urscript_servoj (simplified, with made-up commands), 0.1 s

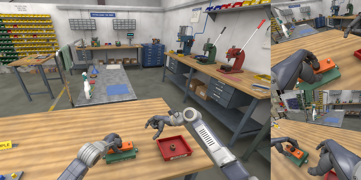R joints 54 52 -58 77 83 -70 5, 566 -199 139, -15 63 -76, 97 22 0, 47, tips 15 4 124, 15 89 125, 7 43 74, -10 40 66, -21 39 60. L joints 24 37 -64 88 21 -53 53, 564 -27 66, 10 -49 -87, -99 2 -12, 45, tips 15 -16 125, 21 -76 126, 4 -75 125, -12 -75 122, -28 -75 110. Torso joints 645. Base. Camera 123 -20 654, 86 -18 -48, -21 -98 0
right: servoj([0.9409, 0.9147, -1.0193, 1.3496, 1.4512, -1.2157, 0.0898])
right: rq_move(131)
right: set_thumb([0.015, 0.004, 0.124])
right: set_index([0.015, 0.089, 0.125])
right: set_middle([0.007, 0.043, 0.074])
right: set_ring([-0.010, 0.040, 0.066])
right: set_little([-0.021, 0.039, 0.060])
left: servoj([0.4211, 0.6378, -1.1181, 1.5395, 0.3667, -0.9270, 0.9267])
left: rq_move(135)
left: set_thumb([0.015, -0.016, 0.125])
left: set_index([0.021, -0.076, 0.126])
left: set_middle([0.004, -0.075, 0.125])
left: set_ring([-0.012, -0.075, 0.122])
left: set_little([-0.028, -0.075, 0.110])
set_torso([0.645])
set_base([0.000, 0.000, 0.0000])

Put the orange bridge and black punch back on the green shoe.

right: set_middle([0.007, 0.044, 0.073])
right: set_little([-0.021, 0.039, 0.059])
left: servoj([0.4142, 0.6580, -1.1034, 1.5597, 0.3808, -0.9621, 0.9303])
left: rq_move(59)
left: set_thumb([0.015, -0.001, 0.125])
left: set_index([0.021, -0.092, 0.126])
left: set_middle([0.004, -0.092, 0.125])
left: set_ring([-0.012, -0.090, 0.122])
left: set_little([-0.028, -0.094, 0.108])
